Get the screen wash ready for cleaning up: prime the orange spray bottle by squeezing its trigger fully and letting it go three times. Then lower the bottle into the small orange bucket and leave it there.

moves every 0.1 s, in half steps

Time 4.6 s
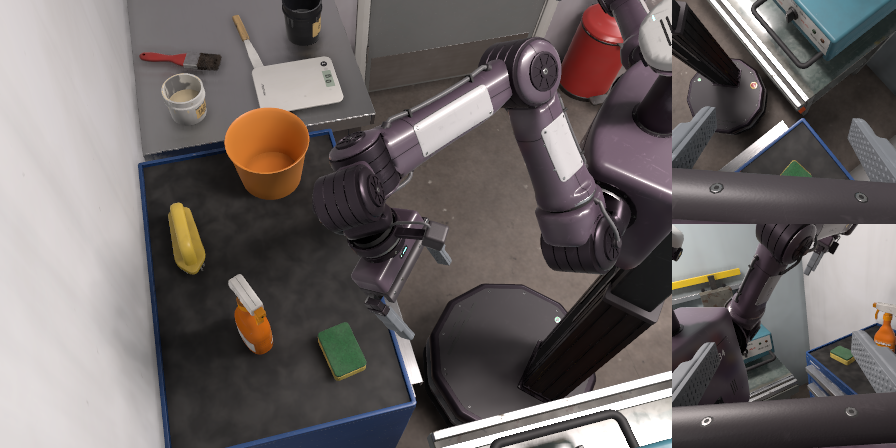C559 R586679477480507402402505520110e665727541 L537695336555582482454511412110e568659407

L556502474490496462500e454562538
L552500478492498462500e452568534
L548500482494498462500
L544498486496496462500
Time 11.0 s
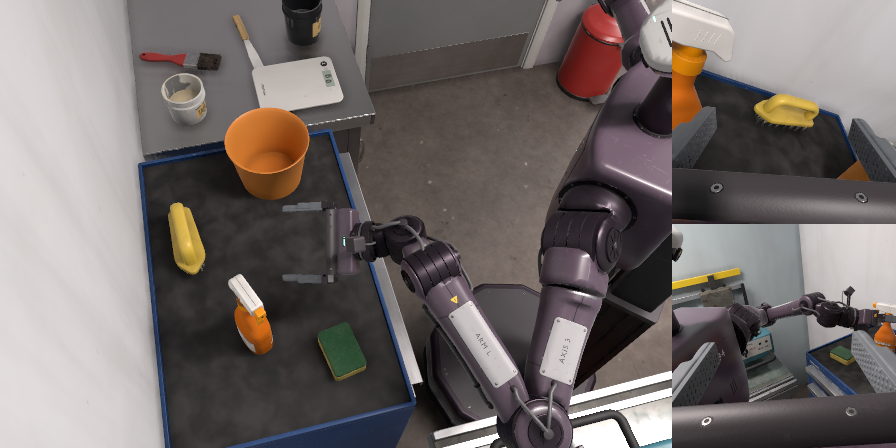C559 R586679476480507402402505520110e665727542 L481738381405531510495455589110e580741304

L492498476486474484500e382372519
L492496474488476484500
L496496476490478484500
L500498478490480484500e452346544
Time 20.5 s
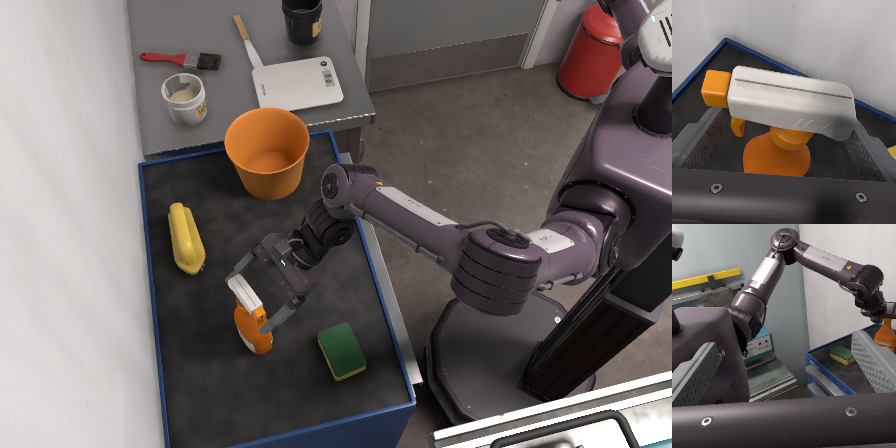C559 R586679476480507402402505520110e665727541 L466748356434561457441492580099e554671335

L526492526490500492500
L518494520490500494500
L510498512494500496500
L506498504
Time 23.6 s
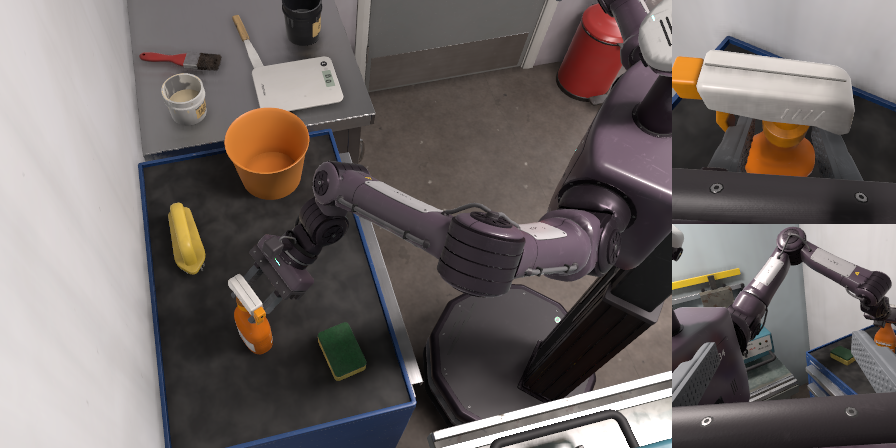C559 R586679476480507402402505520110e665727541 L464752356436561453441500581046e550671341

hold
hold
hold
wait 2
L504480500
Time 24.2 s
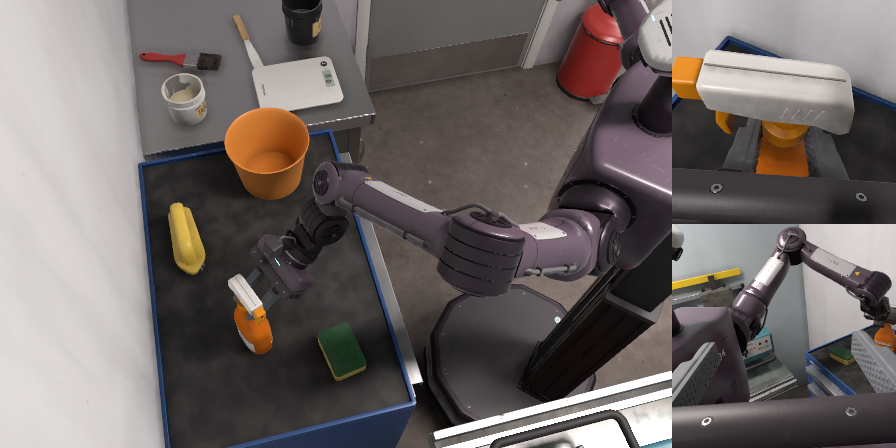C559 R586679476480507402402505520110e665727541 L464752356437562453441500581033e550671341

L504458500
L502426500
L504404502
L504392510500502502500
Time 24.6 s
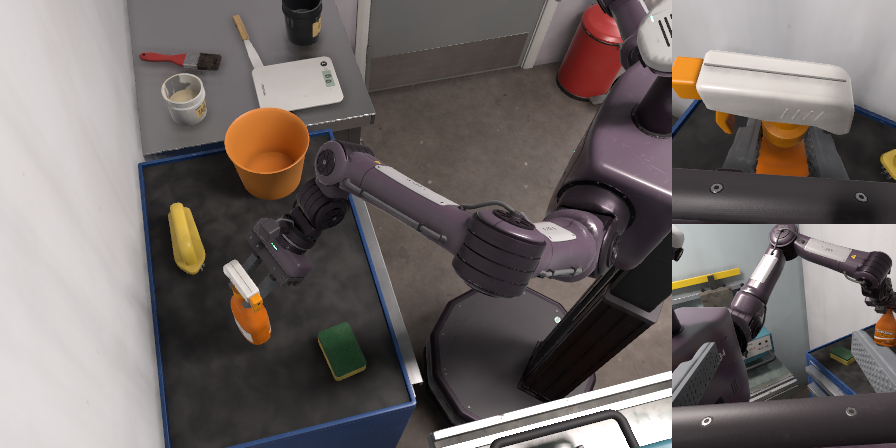C559 R586679476480507402402505520110e665727541 L464736356437562454441500581033e555667339

L504390518500506502500
L502396534498514502500
L500406552498520502500
L500426572500528502500
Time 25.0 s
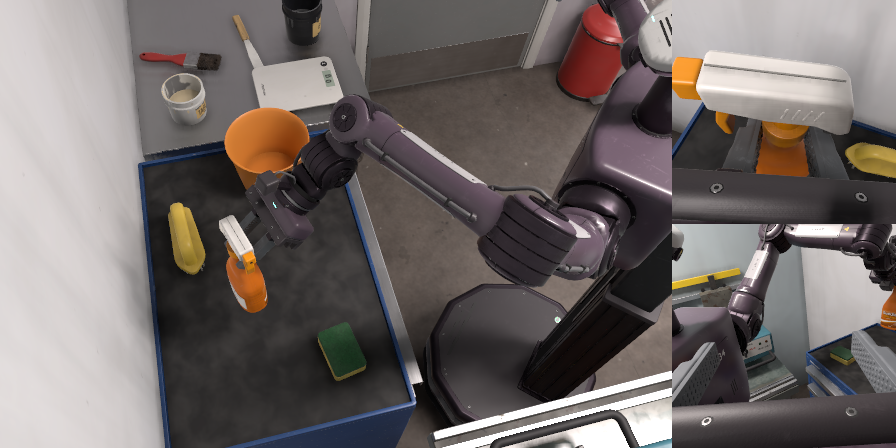C559 R586679476480507402402505520110e665727541 L463715366432562462452501587033e561661340

L500446588500534502500
L500468594500536502500
L500486594500536502500e484510502
L500496594500536502500e474520498
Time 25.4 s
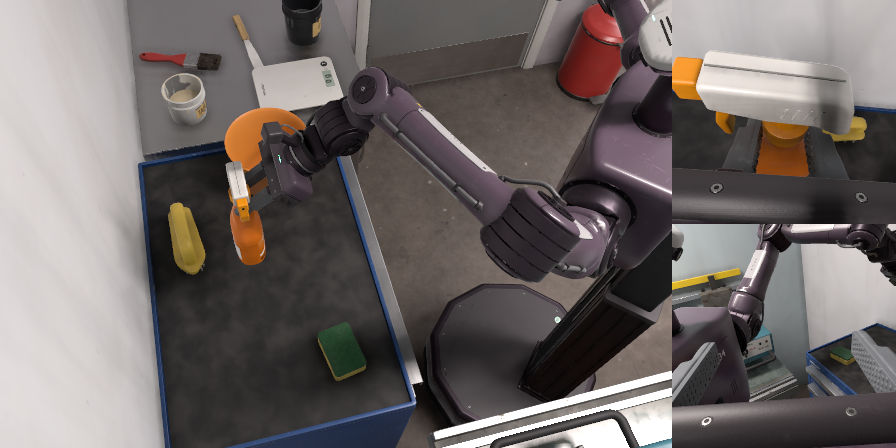C559 R586679477480507402402505520110e665727541 L463710387423562482477501597033e562660341

L500500594500538500500e472522500
L502500594500538500500e472522502
L504500594502536502500e470524506
L506498594502536502500e470522510
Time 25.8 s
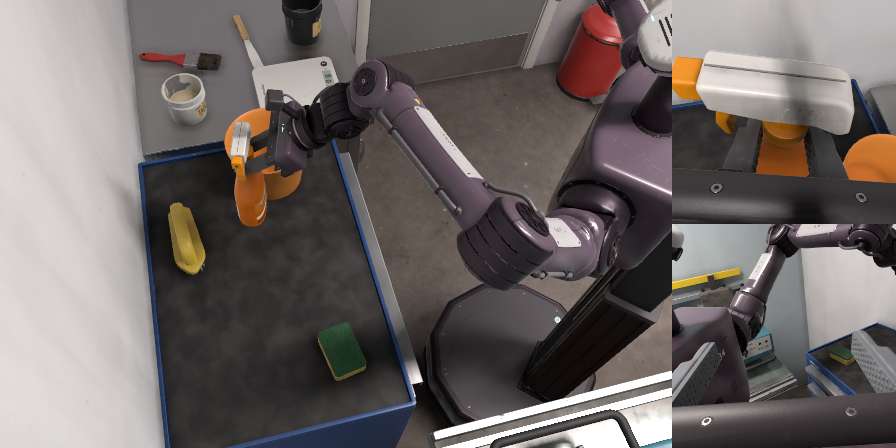C559 R586679476480507402402505520110e665727541 L463711408421562504506500600033e556665341

L504498592500536500500e476514518
L504498594500538500500
L506498594500538500500e476512524
L506498594502536502500e470518524
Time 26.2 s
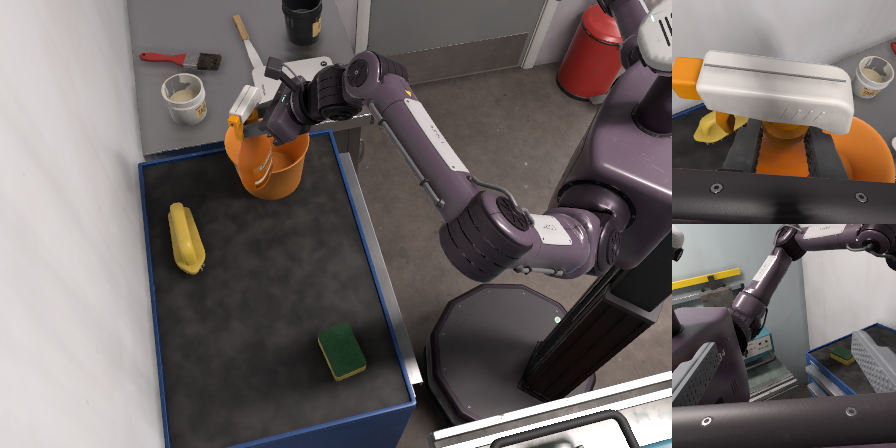C559 R586679476480507402402505520110e665727541 L463712429426562526534500594033e551667345

L506498592502536502500e474514530
L506498590500536500500e478508536
L508498586500536500500
L508498574502530502500
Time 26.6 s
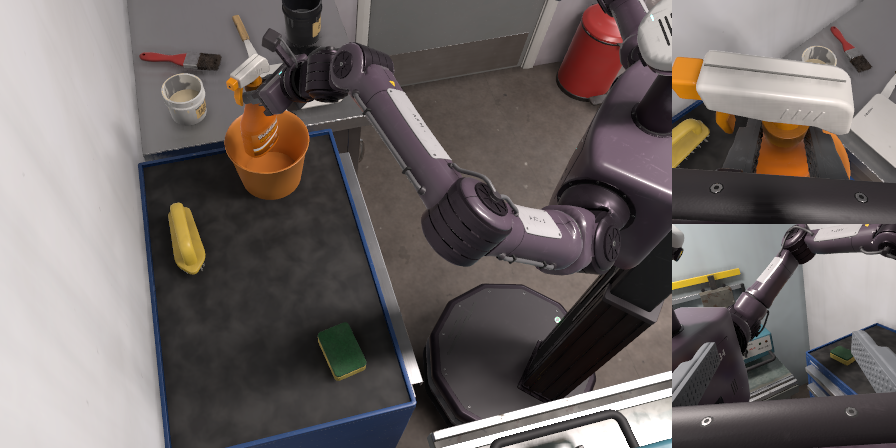C559 R586679477480507402402505520110e665727541 L464713449436562545558500582033e546670351

L508496558502524502500
L506494540500518500500
L504496524500510500500
L504496510500504502500
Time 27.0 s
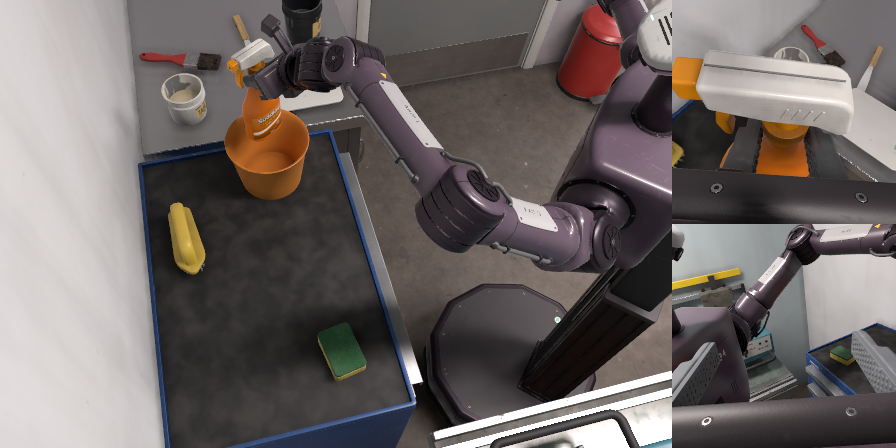C559 R586679477480507402402505520110e665727541 L464713458441562552566500575033e545670356

hold
hold
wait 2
L502512496
L502530496
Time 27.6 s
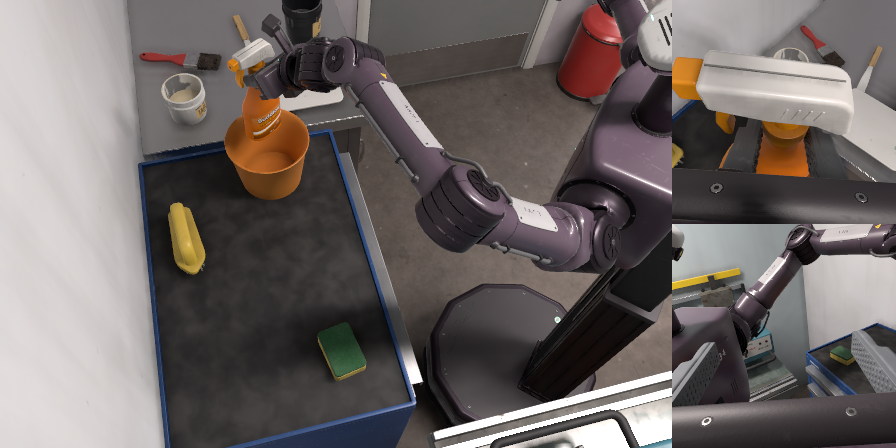C559 R586679477480507402402505520110e665727541 L465714458441562552567500575033e545670356

L502552496502500500500
L504568498
L504582496
L504584496e476536502
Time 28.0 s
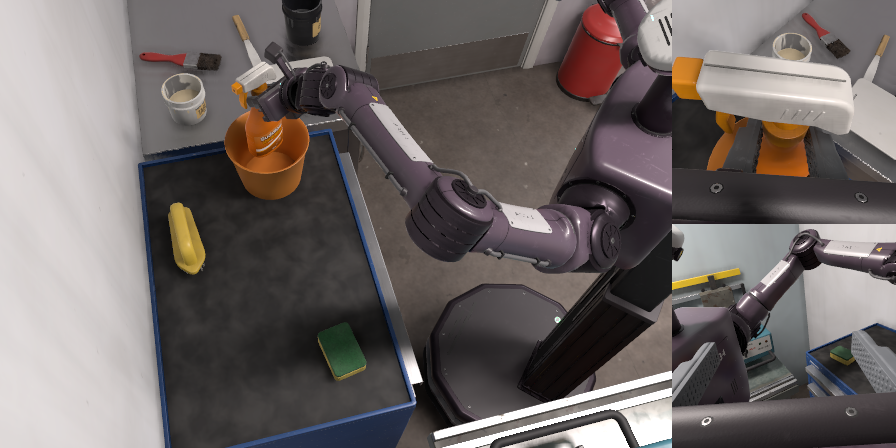C559 R586679477480507402402505520110e665727541 L464729458441561553566500575033e541675355

L504578496500502500500
L504572496
L504560498
L504546498
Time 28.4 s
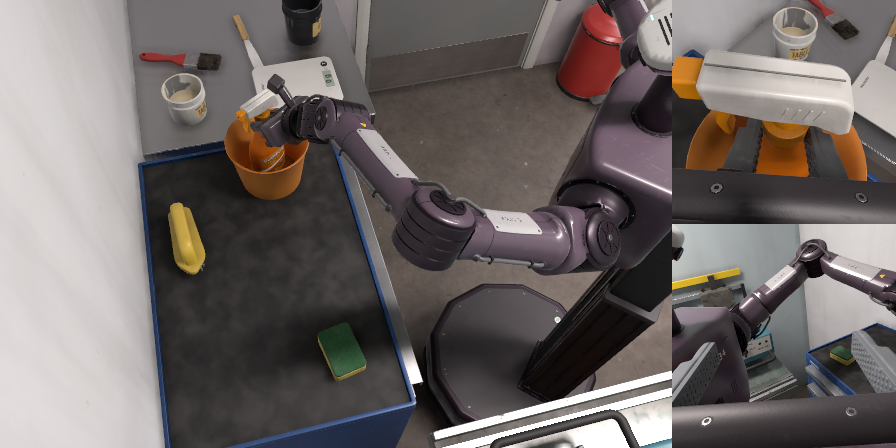C559 R586679476480507402402505520110e665727541 L464747458442561553567500574033e537682355

L504528498
L504518496
L504506496
L504500496
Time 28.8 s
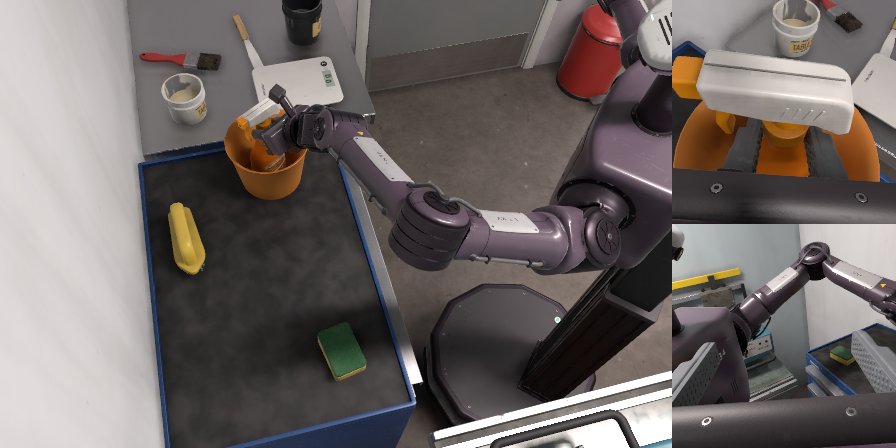C559 R586679477480507402402505520110e665727541 L464751458441561553567500574033e537683356

hold
hold
L502496498500500500500
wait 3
L502498498500500500513
hold
hold
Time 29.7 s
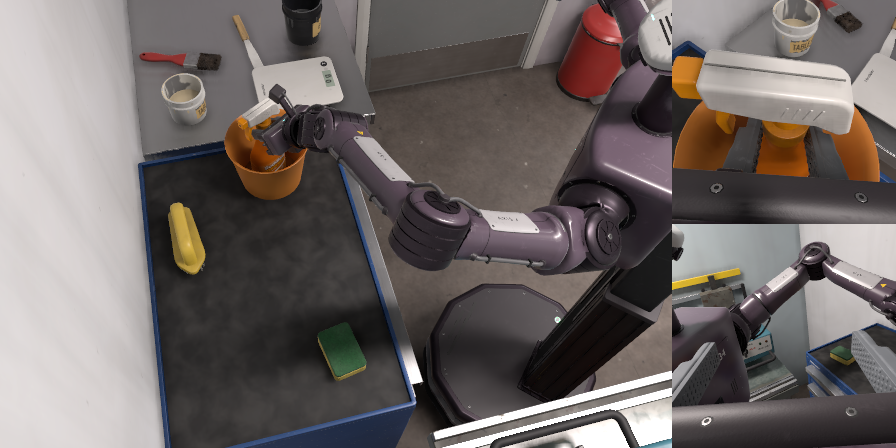C559 R586679477480507402402505520110e665727541 L464751458441561553567500574033e536683356

hold
hold
hold
L506496494
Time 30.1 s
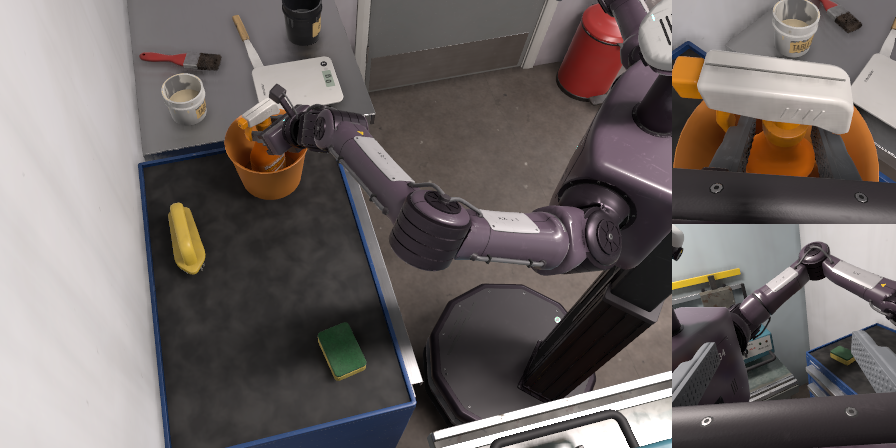C559 R586679477480507402402505520110e665727541 L464751458441561553567500574046e537683356

L516488486
L528474474
L542458460
L550442454
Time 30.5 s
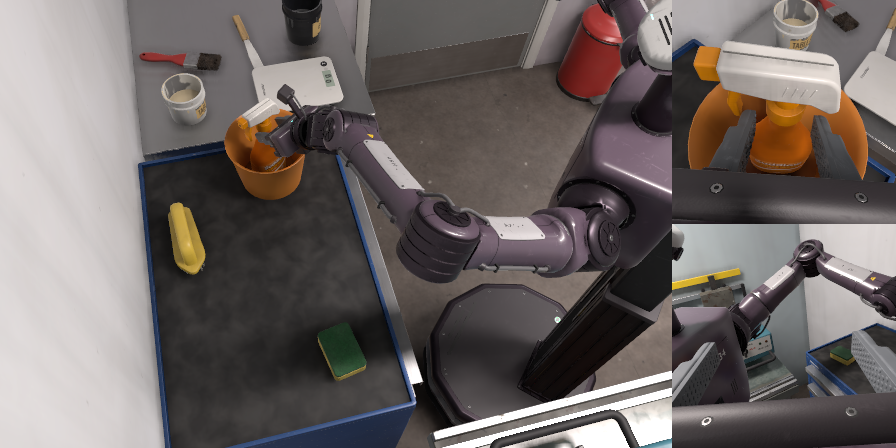C559 R586679477480507402402505520110e665727541 L470746453441561553567500574046e540681349

L550430456
L544426462500500498540
L532434472500500498540e522492468
L522448480500500500540
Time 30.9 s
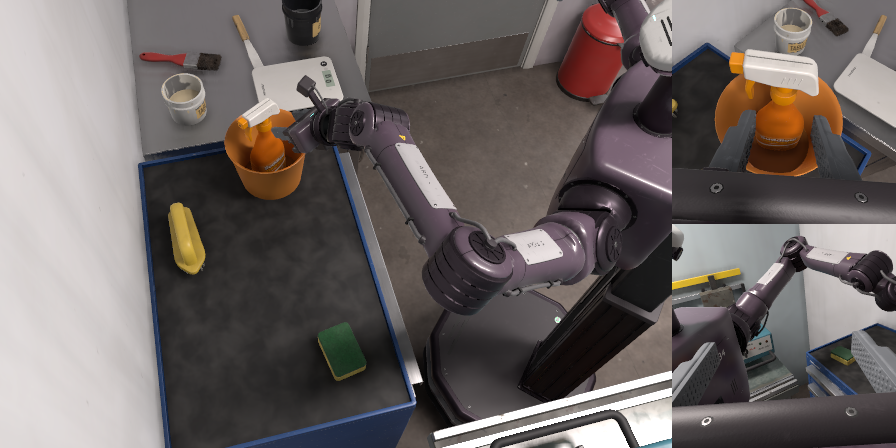C559 R586679476480507402402505520110e665727541 L479731444442561554567499574046e547678337

L516464486498500500540
L510476490498500500540
L506488496500500500540
L504496498500500500540
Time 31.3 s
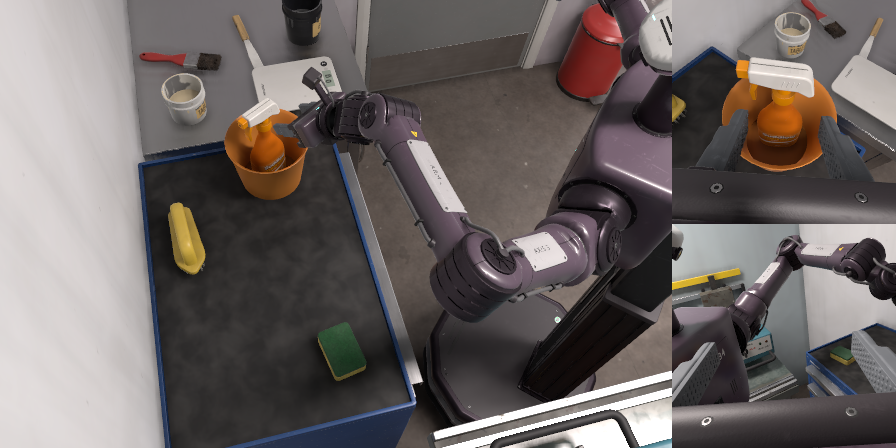C559 R586679477480507402402505520110e665727541 L481726443442561553567500574065e549677335

L502498498500500500540
L502498498500500500530
hold
hold
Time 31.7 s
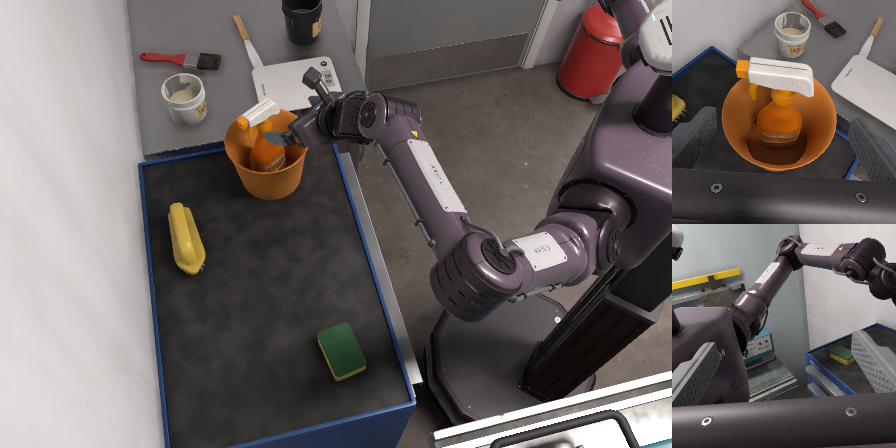C559 R586679476480507402402505520110e665727541 L481726443442561553567500574110e549677335

hold
hold
hold
hold
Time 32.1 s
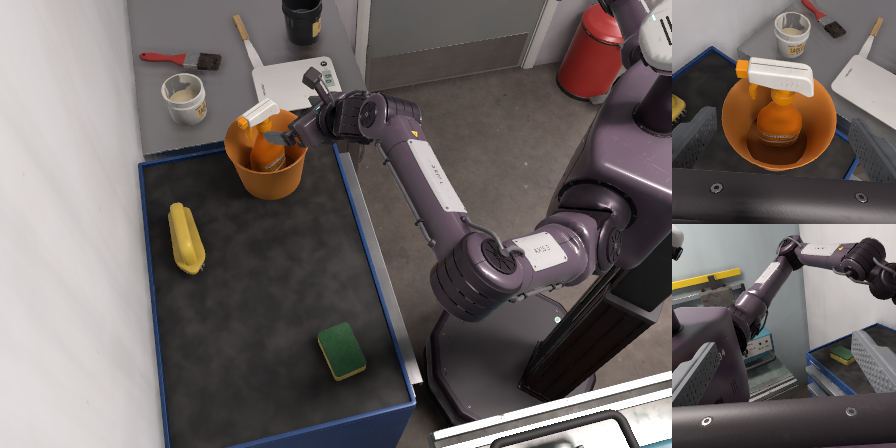C559 R586679476480507402402505520110e665727541 L481726443442561553567500574110e549677335

hold
hold
hold
hold
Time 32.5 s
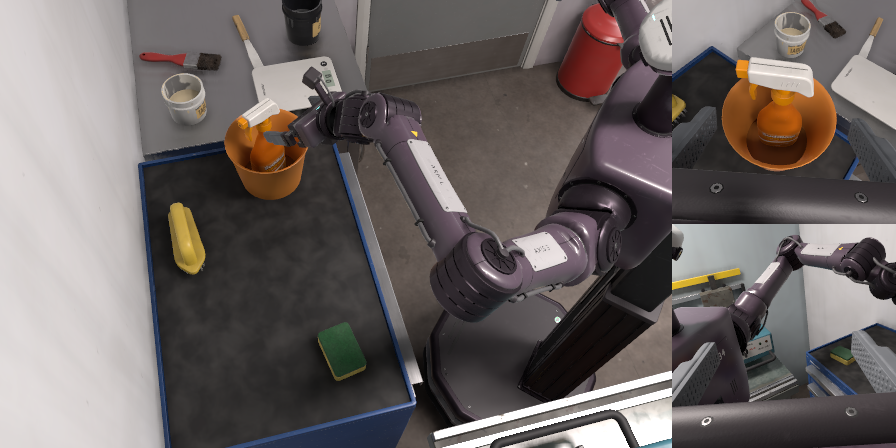C559 R586679476480507402402505520110e665727541 L481726443442561553567500574110e549677335

done
